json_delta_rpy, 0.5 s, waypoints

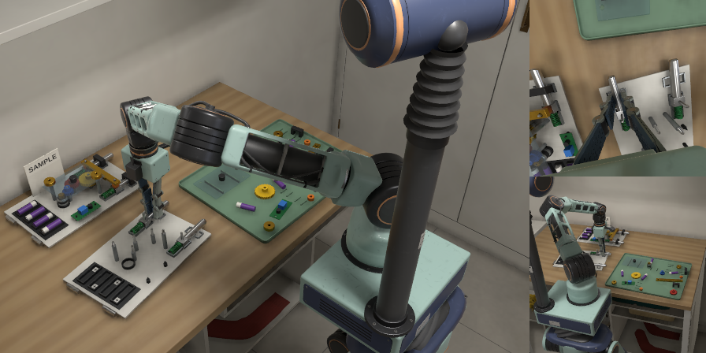R 578 136 37, 1 0 -100, -99 -12 -1, 15. Base. Camera -357 794 1068, 50 -58 -64, -75 -66 0

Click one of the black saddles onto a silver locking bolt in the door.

{"arm": {"position": {"x": -0.3, "y": 0.0, "z": -0.4}, "grip": 0.34}, "base": {"forward": -0.5, "left": 0.0, "turn_left": 0.0}}
